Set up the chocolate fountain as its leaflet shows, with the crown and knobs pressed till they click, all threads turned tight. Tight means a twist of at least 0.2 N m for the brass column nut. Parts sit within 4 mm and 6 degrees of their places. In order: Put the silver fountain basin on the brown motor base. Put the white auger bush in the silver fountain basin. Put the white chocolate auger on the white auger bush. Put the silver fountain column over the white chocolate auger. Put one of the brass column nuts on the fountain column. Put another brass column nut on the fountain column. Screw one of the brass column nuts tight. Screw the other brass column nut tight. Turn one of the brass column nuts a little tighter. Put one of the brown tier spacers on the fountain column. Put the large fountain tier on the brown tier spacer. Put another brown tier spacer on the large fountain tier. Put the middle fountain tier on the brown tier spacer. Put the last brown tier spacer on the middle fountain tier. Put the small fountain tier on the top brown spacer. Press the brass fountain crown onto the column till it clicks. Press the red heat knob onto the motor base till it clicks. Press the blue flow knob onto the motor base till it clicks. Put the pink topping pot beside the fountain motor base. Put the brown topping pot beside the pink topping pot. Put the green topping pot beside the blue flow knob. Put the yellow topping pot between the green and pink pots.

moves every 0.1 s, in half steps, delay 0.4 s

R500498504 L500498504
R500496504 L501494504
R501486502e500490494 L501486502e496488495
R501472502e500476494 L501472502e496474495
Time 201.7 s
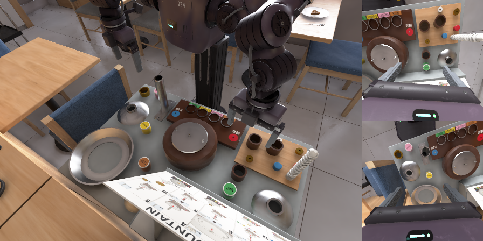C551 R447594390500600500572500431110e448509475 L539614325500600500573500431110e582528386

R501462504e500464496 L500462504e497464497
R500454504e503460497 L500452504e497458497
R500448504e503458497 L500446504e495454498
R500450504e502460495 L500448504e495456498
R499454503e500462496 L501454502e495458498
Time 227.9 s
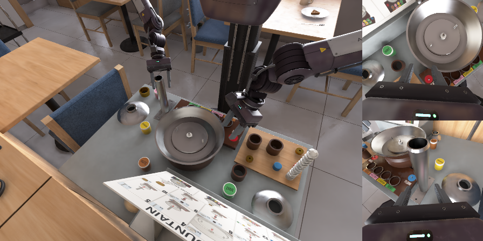C551 R466646415505564424400499493062e434541503 L536636341458589484464500593047e640546348

L625516464480456520500
L620522462480462516500e513490525
L606526459481468513500
L564526459486478509500
L529526468493486505500
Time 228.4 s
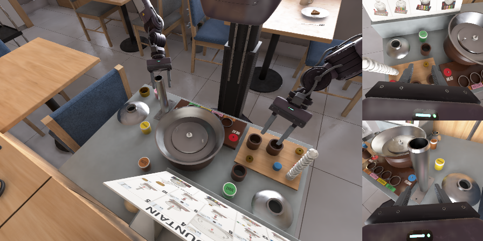C551 R467646415505564424400499493062e434541503 L567638333453576456432500573047e660536369

L506514481
L500504496498498501500
hold
hold
hold
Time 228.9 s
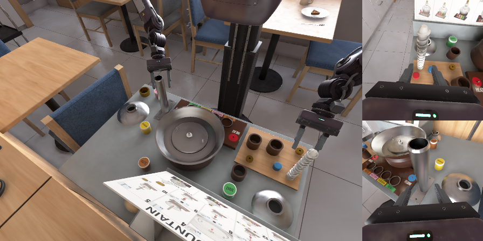C551 R466646415505565424400499493062e434541504 L590646321460565435415500553047e659538369

hold
L498498501
L496498501
hold
hold
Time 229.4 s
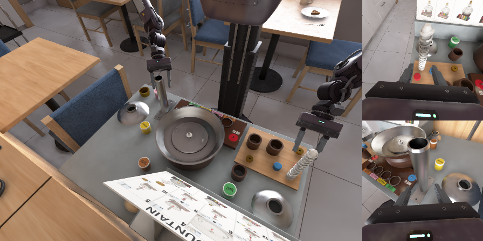C551 R466646415505564424400499493062e434541504 L590646321460564435415500552047e659538368

hold
L495504487
L487510471499500498500
L480512463
L479514461
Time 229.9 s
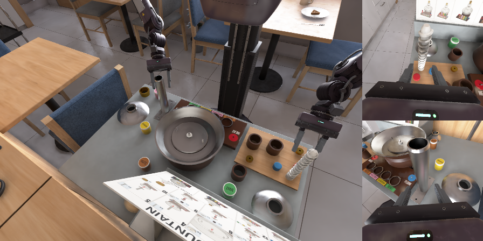C551 R466646415505564424400499493062e434541504 L589646321460564435415500552047e659538368

L482512468
L485508478500500500466
L491504488
L496502495
hold
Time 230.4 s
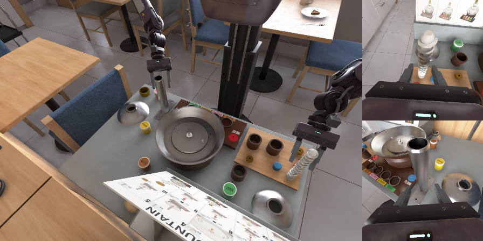C551 R466646415505565424400499493062e434541504 L584650312460564435415500552047e656543363

hold
hold
hold
hold
hold
